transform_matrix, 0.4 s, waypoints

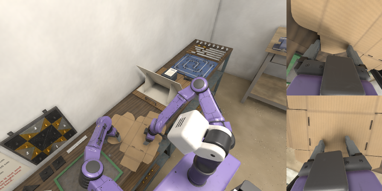R 438 -74 19, 31 22 -92, 58 -82 0, 70. L 607 103 20, -3 -2 -100, -80 -59 4, 90. Base. Camera 27 213 976, 56 -41 -72, -66 -74 -9
right matrix: 0.755 0.576 0.313 0.438 0.532 -0.817 0.220 -0.074 0.383 0.001 -0.924 0.019; gripper: 0.070
left matrix: 0.594 -0.804 -0.029 0.607 -0.804 -0.594 -0.021 0.103 0.000 0.036 -0.999 0.020; gripper: 0.090
base: 0.000 0.000 0.000

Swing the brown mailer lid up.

right matrix: 0.758 0.576 0.306 0.438 0.533 -0.818 0.217 -0.074 0.375 -0.001 -0.927 0.008
left matrix: 0.575 -0.818 -0.027 0.584 -0.818 -0.574 -0.038 0.095 0.016 0.044 -0.999 0.065
